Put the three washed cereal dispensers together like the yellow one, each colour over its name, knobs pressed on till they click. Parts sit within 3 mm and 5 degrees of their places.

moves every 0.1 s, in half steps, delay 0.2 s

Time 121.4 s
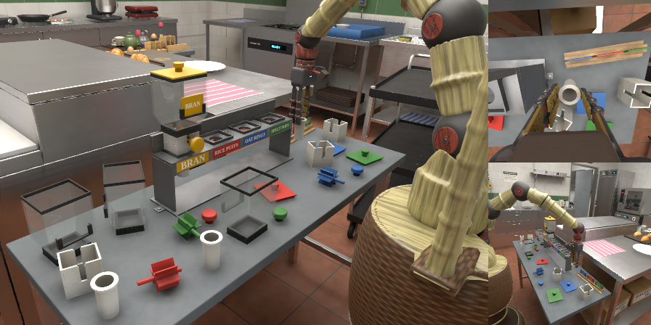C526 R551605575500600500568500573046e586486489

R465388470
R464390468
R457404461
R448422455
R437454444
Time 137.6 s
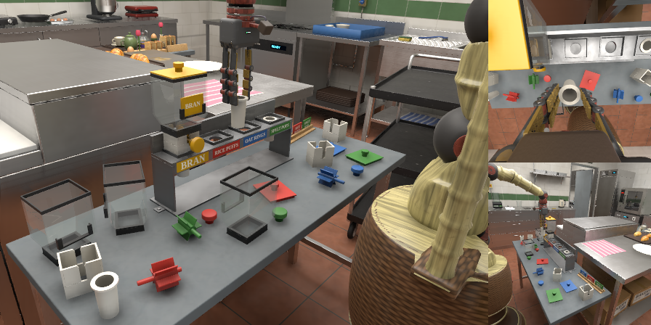C526 R496566487499600499568501573046e583465439

R439544570
R442540558
R458528540
R474516525
R490506510501500501500
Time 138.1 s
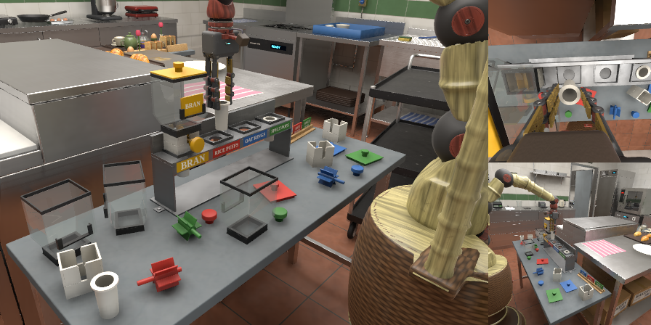C526 R483576504500600500568500573046e567473451

hold
hold
hold
hold
hold
R501500499501500501500
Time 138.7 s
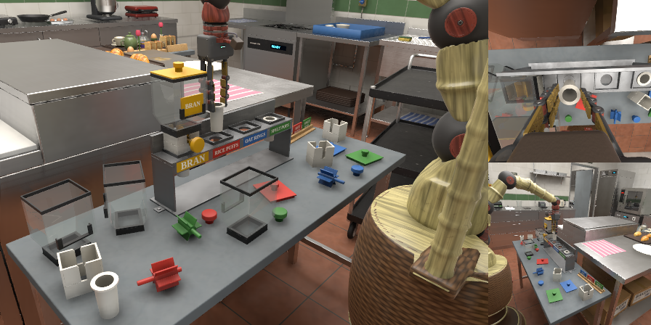C526 R481577505500600500568500573046e565474452

R503504497504500504500
R504510496507500507500
R507516496508500509500
R507520496508500509500
R507520496508500509500
R507516496506500509500
